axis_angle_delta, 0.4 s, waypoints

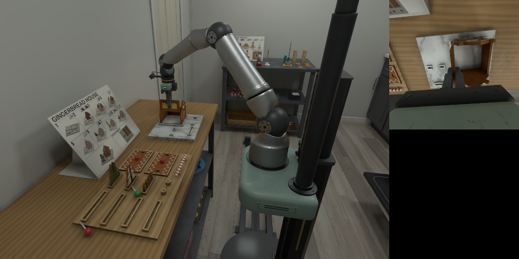R 544 -314 151, 1 -1 -100, 3 -100 1, 6. Base. Camera 141 827 620, 20 -86 -47, -98 -22 -2

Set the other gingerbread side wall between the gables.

position: 0.0 0.0 -3.0; rotation: 1.00 0.08 -0.02 0.9; gripper: 0.0
base: 0.0 0.0 0.0
